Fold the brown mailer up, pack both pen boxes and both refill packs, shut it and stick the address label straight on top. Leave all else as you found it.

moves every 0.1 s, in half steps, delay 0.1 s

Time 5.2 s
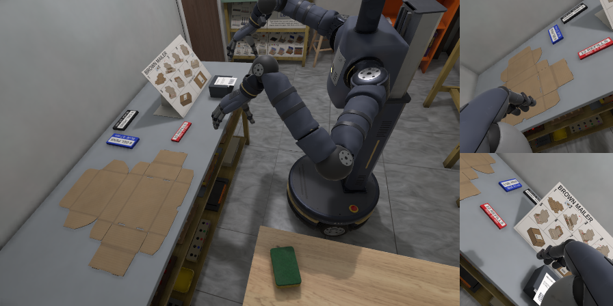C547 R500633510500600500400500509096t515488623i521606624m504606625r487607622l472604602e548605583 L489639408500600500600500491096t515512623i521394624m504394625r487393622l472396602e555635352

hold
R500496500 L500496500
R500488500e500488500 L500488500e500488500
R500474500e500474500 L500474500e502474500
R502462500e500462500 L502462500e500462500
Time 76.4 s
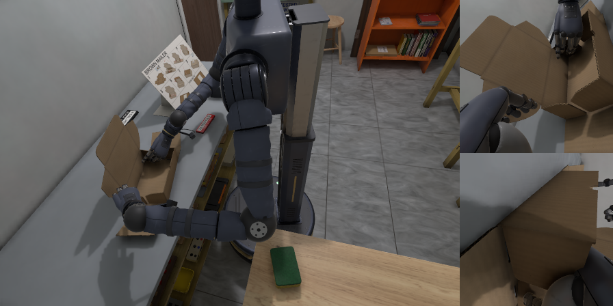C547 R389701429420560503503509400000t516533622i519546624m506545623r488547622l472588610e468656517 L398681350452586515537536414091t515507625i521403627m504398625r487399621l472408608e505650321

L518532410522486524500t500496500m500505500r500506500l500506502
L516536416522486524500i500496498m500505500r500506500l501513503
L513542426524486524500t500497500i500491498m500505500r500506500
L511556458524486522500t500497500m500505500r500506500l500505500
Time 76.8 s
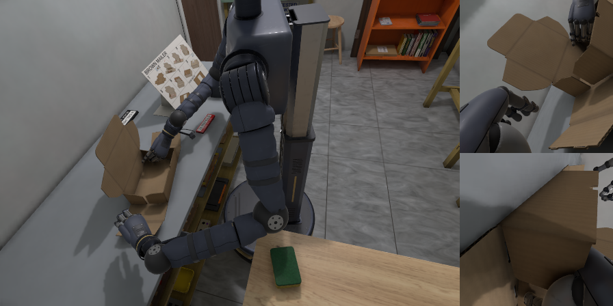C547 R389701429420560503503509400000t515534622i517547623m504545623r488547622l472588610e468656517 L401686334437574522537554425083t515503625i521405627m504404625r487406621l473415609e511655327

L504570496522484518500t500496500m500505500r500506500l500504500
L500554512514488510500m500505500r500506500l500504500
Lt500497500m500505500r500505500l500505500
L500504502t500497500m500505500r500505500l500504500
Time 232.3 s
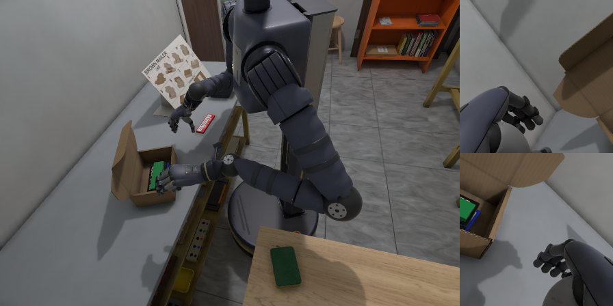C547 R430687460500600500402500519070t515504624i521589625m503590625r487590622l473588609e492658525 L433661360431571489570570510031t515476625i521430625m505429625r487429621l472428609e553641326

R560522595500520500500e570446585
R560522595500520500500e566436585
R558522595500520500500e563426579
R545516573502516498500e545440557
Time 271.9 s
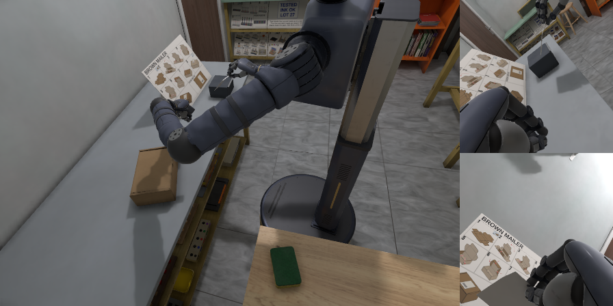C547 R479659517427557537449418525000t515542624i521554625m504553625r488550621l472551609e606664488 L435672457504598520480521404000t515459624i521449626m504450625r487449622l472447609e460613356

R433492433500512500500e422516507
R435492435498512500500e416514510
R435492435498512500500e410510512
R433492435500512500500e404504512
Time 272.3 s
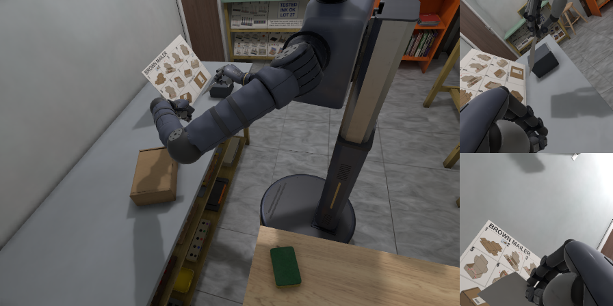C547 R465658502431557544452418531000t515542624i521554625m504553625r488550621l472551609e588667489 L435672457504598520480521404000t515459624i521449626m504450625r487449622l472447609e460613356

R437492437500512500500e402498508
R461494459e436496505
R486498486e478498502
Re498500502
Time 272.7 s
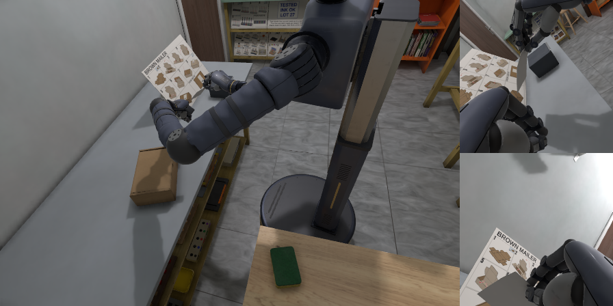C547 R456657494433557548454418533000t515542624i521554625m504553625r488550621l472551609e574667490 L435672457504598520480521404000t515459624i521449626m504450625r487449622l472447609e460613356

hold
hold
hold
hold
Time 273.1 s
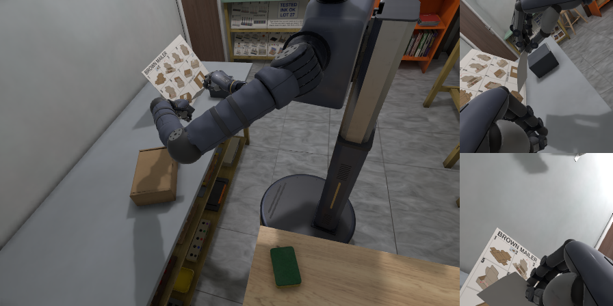C547 R456657494433557547454418533000t515542624i521554625m504553625r488550621l472551609e574667491 L435672457504598520480521404000t515459624i521449626m504450625r487449622l472447609e460613356

R500502502t501506498m500496497
hold
R500500502
hold
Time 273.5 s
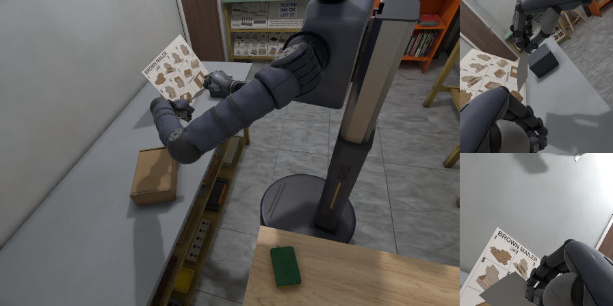C547 R456657494433557547454418533000t515542624i521554625m504552624r488550621l472551609e574667491 L435672457504598520480521404000t515459624i521449626m504450625r487449622l472447609e460613356

hold
B501500503
Rm501498499 B504500511
B508500522
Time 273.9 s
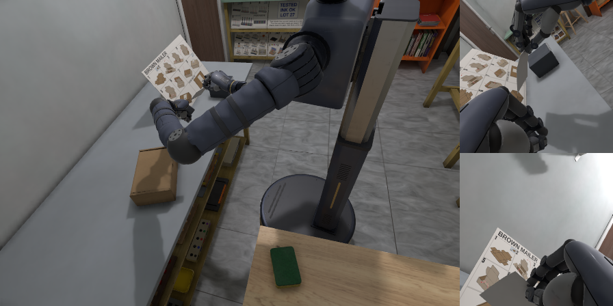C547 R455657493432557546453418533000t516542624i521554625m504552624r488550621l472551609e573667491 L434672456503598520481521404000t515459624i521449626m504450625r487449622l472447609e460613355

B512500535
R496502498 L496502498 B516501546
L498500496 B520501556
R498500496 B523501563
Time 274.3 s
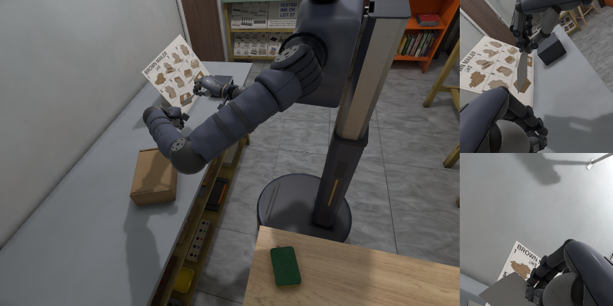C547 R441657480427557537449418526000t516542624i521554625m505553624r488550621l472551609e558667493 L425672440501598521494521402000t515459624i521449626m504450625r487449622l472447609e464613344

B525502570
B527502576
B528502577
L500500498 B528502576
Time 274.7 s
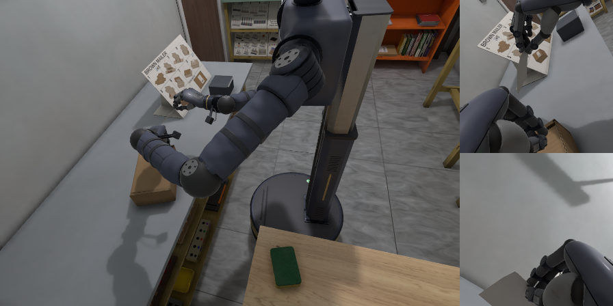C547 R422657453420557520445418515000t516542624i521554625m505553624r488550621l472551609e533667492 L415672411496598520516521403000t515459624i521449626m504450625r487449622l472447609e475613326

B527502575
B526502571
R502498500 B524502565
B521501557
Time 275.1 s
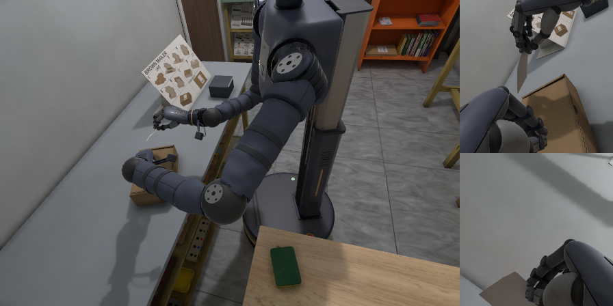C547 R409657423418557503443418502000t516542624i521554625m505553624r488550621l472551609e510667486 L412672381492598519536521409000t515459624i521449626m504450625r487449622l472447609e489613311

L500500502 B517501547
B513501538
R502498504 B510501527
B505501513
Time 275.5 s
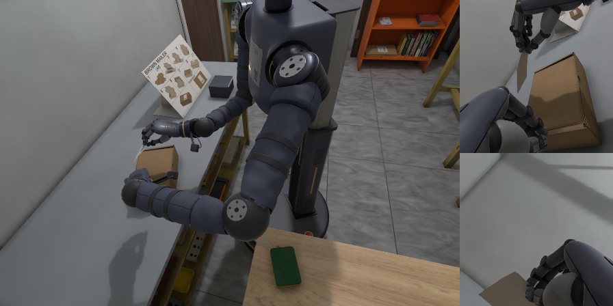C547 R405657407418557493443418496000t516542624i521554625m505553624r488550621l472551609e499667481 L413672366490598518546521414000t515459624i521449626m504451625r487449622l472447609e497613305

R500500504 L500500504
hold
hold
L500498500
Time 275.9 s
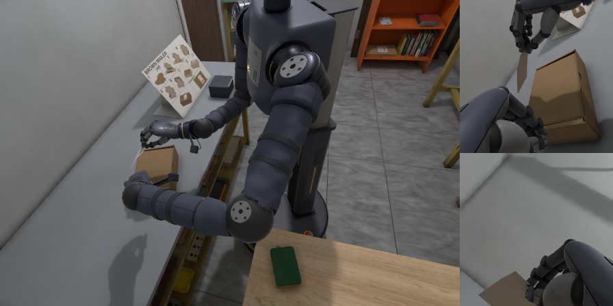C547 R405657406418557492443418495000t516542624i521554625m505553624r488550621l472551609e497667481 L413672365490598518547521414000t515459624i521449626m504451625r487449622l472447609e498613304

hold
hold
hold
hold
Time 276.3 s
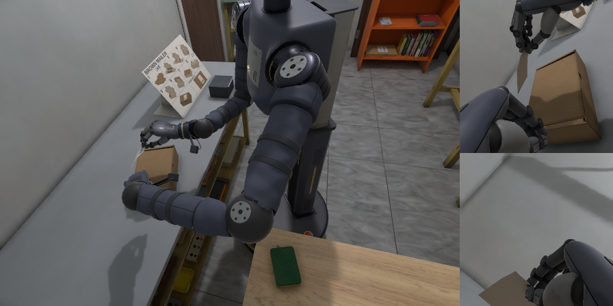C547 R405657406418557492443418495000t516542624i521554625m505553624r488550621l472551609e497667481 L413672365490598518547521414000t515459624i521449626m504451625r487449622l472447609e498613304

R504510498506500500500e486498510 L480500514500502500500 B500500500
R508522494512498500500e476496518 L458500525500504500500
R508528494512498500500e484498514 L447500531500506500500
R508530496512498500500 L449500529
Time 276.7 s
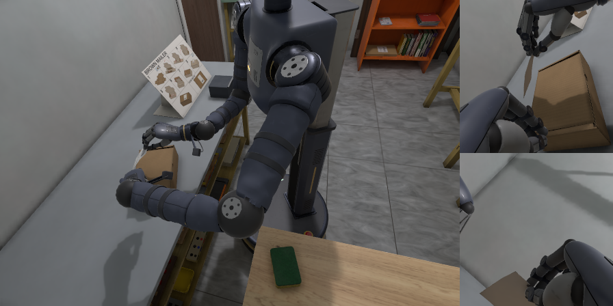C547 R406660405418557495443418490000t516542624i521554625m505553624r488550621l472551609e494667483 L407672368490598518546521413000t515459624i521449626m504451625r487449622l472447609e493614307

R510526494514498502500 L451500529500504500500
R510524492514498502500 L455498527500504500500
R506514494 L474498518
L490500506
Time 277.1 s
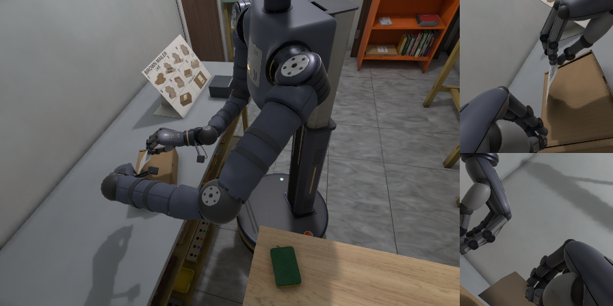C547 R408665404418557499444419482000t516542624i521554625m505553624r488550621l472551609e494667483 L397672374491598519543521412000t515459624i521449626m504451625r487449622l472447609e483615316

hold
Li500502499
hold
Lt500497499
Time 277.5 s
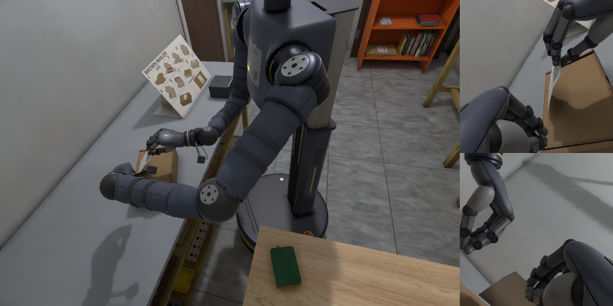C547 R408665404418557499444419482000t516542624i521554625m505553624r488550621l472551609e494667483 L397672374491598519543521412000t515459624i521449625m504451625r487449622l472447609e482616317

R500500502
L498500500
hold
L500500502
hold
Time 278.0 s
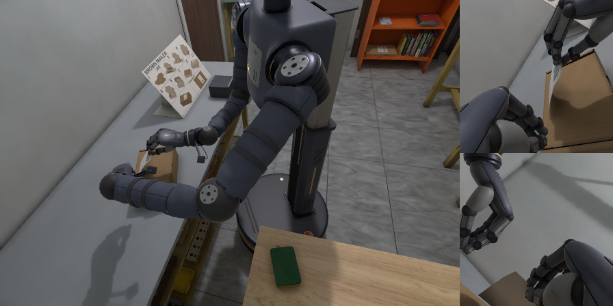C547 R408665404418557499444419482000t516542624i521554625m505553624r488550621l472551609e494667483 L397672374491598519543521412000t515459624i521449625m504451625r487449622l472447609e482616317

Lt501497499i499504499
R500504500
R500512500
R504518502500500498500 Li500503499
R510522502500500496500
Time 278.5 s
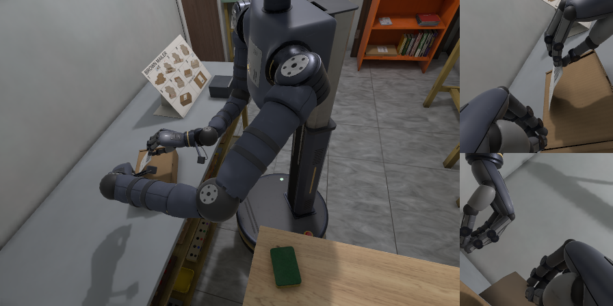C547 R408667404418557499444419482000t516542624i521554625m505553624r488550621l472551609e495667484 L397672374491598519543521412000t515459624i521449626m504451625r487449622l472447609e482616317

R514524502502500494500
R516524502502500492500t500506498m499498499
R514524500500500490500
R512524500500500490500
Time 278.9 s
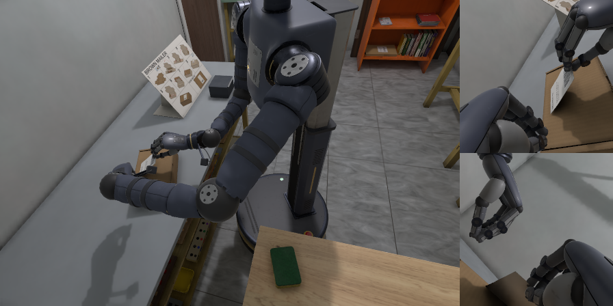C547 R411672405421561500440422481000t515542624i521554625m504553624r488550621l472551609e497667484 L397672375491598519543521412000t515459624i521449626m504451625r487449622l472447609e482616317

R512524502502500488500
R510524502502500488500
R508524500500500490500
R506524500500500492500
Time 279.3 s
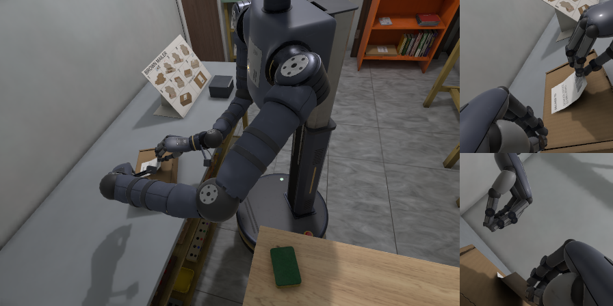C547 R414677405425567500435427480000t515542624i521554625m503553624r488550621l472551609e499667484 L397672374491598519543521412000t515459624i521449626m504451625r487449622l472447609e482616317

R504518500500500494500
R502508500500500496500
hold
hold
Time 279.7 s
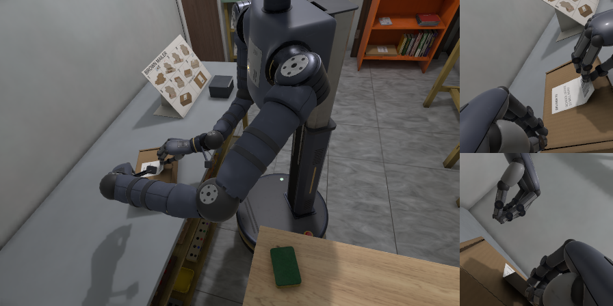C547 R414681405429570500431430480000t515542624i521554625m503553624r488550621l472551609e500667484 L397672374491598519543521412000t515459624i521449626m504451625r487449622l472447609e482616317

L499504542500506500500
L498508586500510500500
R500500502 L498510606500510500500e465506541
L498512600500508500500e465504543
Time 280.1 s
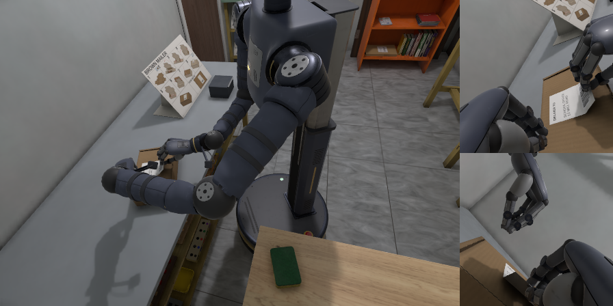C547 R415681405429570500431430480000t515542624i521554625m503553624r488550621l472551609e500667484 L397673383492598519540521411000t515459624i521449626m504451625r487449622l472447609e478617321

L501526576500506500500e473512541
L501544550500504500500
L502556526500502502500
L502554514
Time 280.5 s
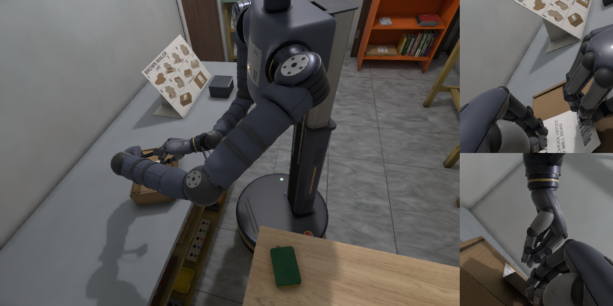C547 R415681405429570500431430480000t515542624i521554625m503553624r488550621l472551609e500667484 L397680401493598519535521409000t515459624i521449626m504451625r487449622l472447609e473622331

L502534504
hold
Lt501493497i499505498m500502499
Lt502489495i499508497m500503498
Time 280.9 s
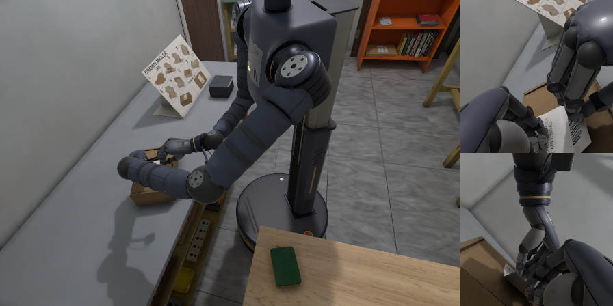C547 R415681405429570500431430480000t515542624i521554625m503553624r488550621l472551609e500667484 L397685402492598520535521409000t514458624i521449626m504450625r487449622l472447609e473624333

Rt500504499i500496499m500499500 Lt502489495
Rt500501500i500499500
Rt500499500i500501500m500501500r500501500l500501500 Lt501490496
Rt500498500i500502500m500502500r500503500l500503500 Li499507497
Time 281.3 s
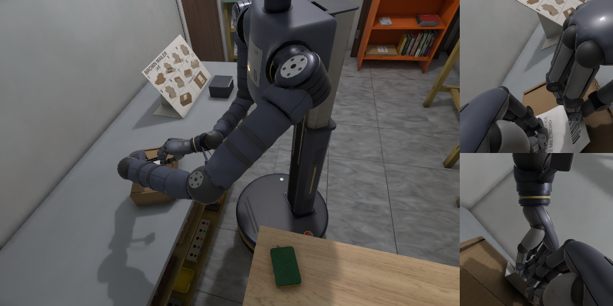C547 R415681405429570500431430480000t515541625i521555625m503553625r488550621l472551609e500667484 L397685402492598519535521409000t515456622i521449626m504451624r487449622l472447609e473624333

Rt500497500i500504500m500504500r500504500l500504500 Lt501491496
Rt500495500i500505500m500505500r500505500l500505500 Li500506497
Rt500488500i500509500m500509500r500508500l500514500
Rt500487499i500506500r500509500l500512500
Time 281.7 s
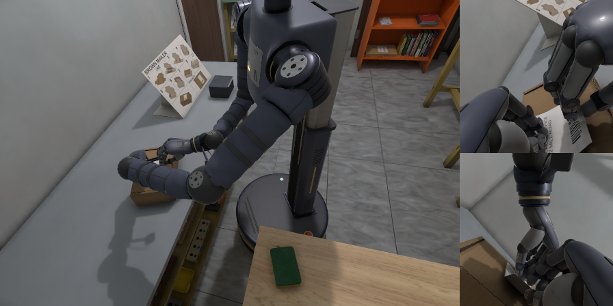C547 R415681405429570500431430480006t515537624i521559625m503557624r488555621l472556609e500667484 L397685402492598519535521409000t514456622i522449625m504451624r487449622l472447609e473624333

Rt499488499i500504500m500506501r500509500 Lt501492496
Rt499492499 Lt501491496
R504500500m501501501 Lt501491497i498506498
R514498500t499497500 Li498507498
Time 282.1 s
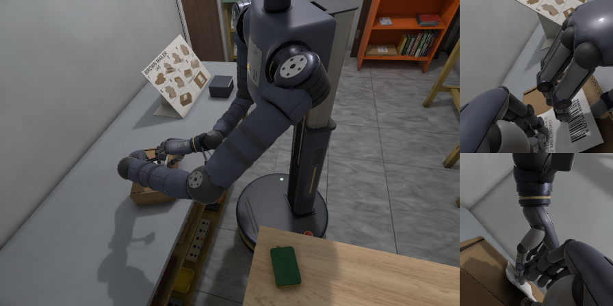C547 R414681405429570500431430480024t516525623i521564625m503565625r488565621l472567609e500667484 L397686402492598520535521409000t515456622i523449625m504451624r487449622l472447609e473624333

R526498502t499500501
R530500505t500504501 Lt501491497
R528500503t500505501 Li499508497
R518500502t500504500 Lt502490497
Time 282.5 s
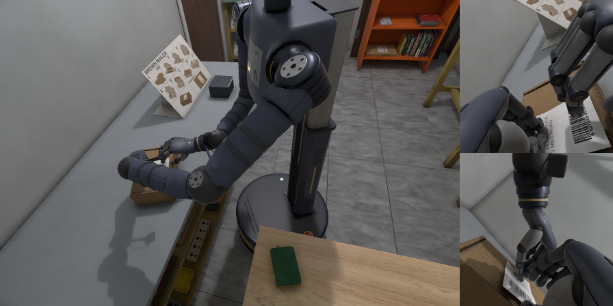C547 R420681405429570500431430480024t515526624i521564625m504565626r488565621l472567609e504667485 L397686402492598520535521409000t514456622i522449626m504451624r487449622l472447609e473624333

Li498509497
hold
hold
Li499509496
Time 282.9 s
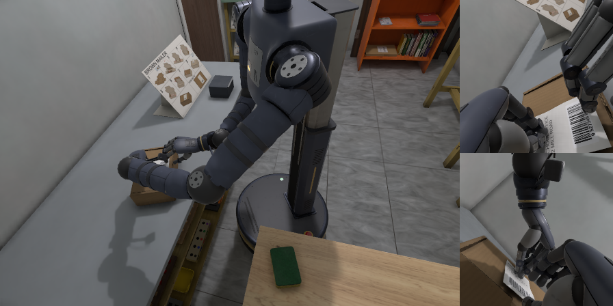C547 R422681406429570500431430480021t515528624i521564625m504565626r488565621l472567609e505667485 L397685402492598520535521409000t514455623i521448626m504450625r487449622l472447609e473624333

hold
R498502498
Lt501498499i500503499m500501500
Lt501500500i500501499m500501500
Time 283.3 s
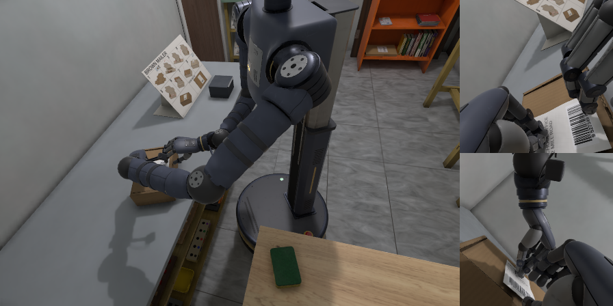C547 R421681405429570500431430480021t515528624i521564625m504565626r488565621l472567609e505667485 L397685402492598520535521409000t514456623i521450626m504450625r487449622l472447609e473624333

Lt501501500i501501500m500501500
Lt501498499i500502499
Lt501493497i500505498m500502499
R494494500498502492500t500504500i500496500m500494499r500496500l500494500 Lt501491496i499507497m500503498
R486480502492504480500e494500486 Lt501491496
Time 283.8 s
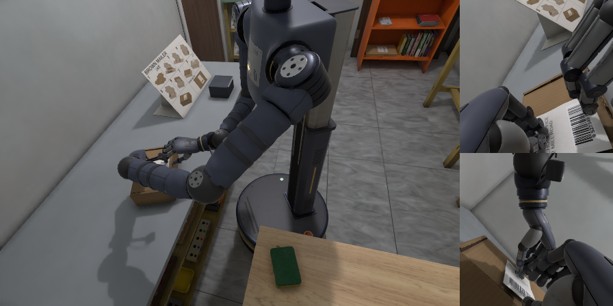C547 R421681405429571500431431481021t515529624i521564625m504564626r488565621l472567609e505668485 L397685402492598520535521409000t514456622i522449626m504450625r487449622l472447609e473624333

R472478501487506468500t500504500i500495500m500495500r500496500l500494500e474500480 Li499507497
R456492497485508458500t500504500i500495500m500496500r500496500l500494500e444496477 Lt502491497m501503499
R448508495489506458500t500504500i500495500m500496500r500496500l500494500e424492481
R450518495497502468500t500504500i500495500m500495500r500496500l500494500e424488489 Li498507497
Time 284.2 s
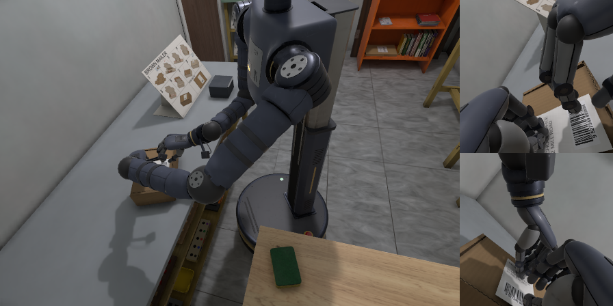C547 R416679405446584496417446489010t515533624i521559625m504558625r488560621l472560610e499667481 L397686402492598520535521409000t514455622i522449625m504450624r487449622l472447609e473624333

R462526497500500476500t500504500i500495500m500496500r500496500l501496500e436486499 Li498508497
R478534500502500482500t500504500i500495500m500495500r500496500e456488501 Lt502491497
R496530500502500488500t500504500i500496500r500496500e482496502 L498506498
R512516500t500504500r500496500 L490508498
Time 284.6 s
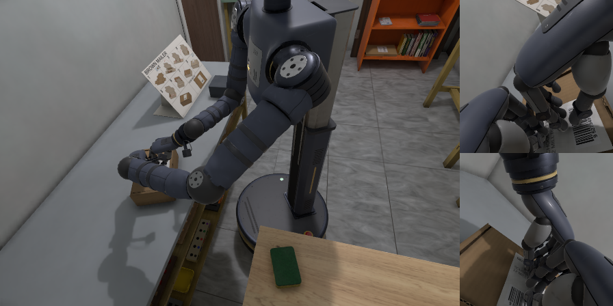C547 R409685405464593496407464490000t515540624i521553626m504552625r488555621l473553610e485665480 L397686402492598519535521409000t514455622i522449626m504450625r487449622l472447609e473624333

R520510502t500502501 L484510498
R522508504t501500500i500495498m500498499 L480510496
R520508504t501505498i499492497m500497499 L478510496
R520508502 L478512496
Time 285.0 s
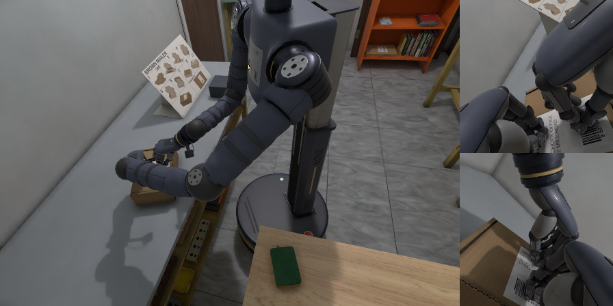C547 R412686405465594496407465490000t515545624i521554627m504551626r488551621l473553610e487665481 L394686402492598520535521409000t515454622i522448626m504451624r487449622l472447609e471624335

R516508502 L482512496
Rt501500500i500495498m500498499
Rt500499500
R500506500i500495499
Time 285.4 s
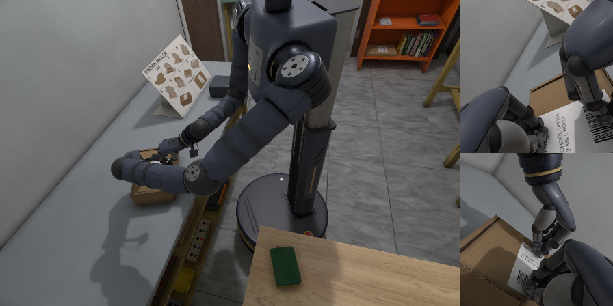C547 R416686405465594496407465490000t515545623i521553626m504551626r488551621l473553610e489666482 L391685402492598520535521409000t515454622i522448626m504451624r487449622l472447609e470624338

Rt500503499i500493498
R502486506500500500500t500500499i500496498m500500499r499502500l499502500 L498492488500498498500t501495498i498507497m500500499r500498500l500498500
R508448516500500504500t500489501i500507500m500509500r499510501l499507500 L502456476500492500500t500508501i500495500m500491501r500491501l498490501e509470456
R507426540500498504500t500479501i501520501m500520501r499521501l499518501e483494538 L501430454500486502500t501522502i500481500m500478502r500479501l499481501
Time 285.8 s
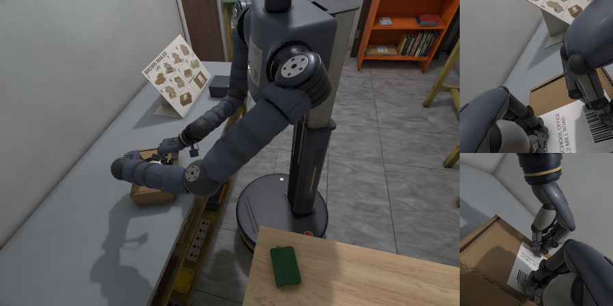C547 R416683406465594496407465490000t515543623i522552626m504551625r487552621l472554610e489666483 L391684401493598520536521409000t514455622i522448626m504449625r487448622l472446609e471622334

R505436572502492500500t500476501i500525501m500523500r501516500l500518500e475488576 L501432426502484502500t501526502i500481501m500477501r500483500l501483500
R496454600502486496500i499516500m500514500r501509499l500512500e480484602 L496450406504482500500i499483500l501488499
R490464612502484492500t500492500i499506499m500507500r500507499l501508499e488476614 L488458400504480502500r500492499l501492499
R488468614502484492500l501505499e490464618 L488464396504480502500
